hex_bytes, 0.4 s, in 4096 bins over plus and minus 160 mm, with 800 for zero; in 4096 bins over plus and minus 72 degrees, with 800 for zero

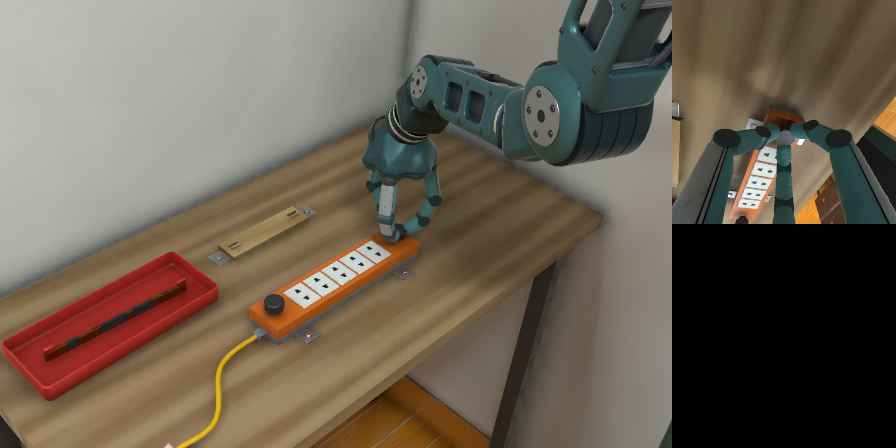R 122 685 895, 6 99 -9, 59 -10 -80, 16, tips 0 -15 151, 15 9 152, -15 9 151. Base. Camera 733, 3 61 79, 100 -5 0

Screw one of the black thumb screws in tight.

8068017FF8057F2897FDD8007F180C800800800800800800800800800
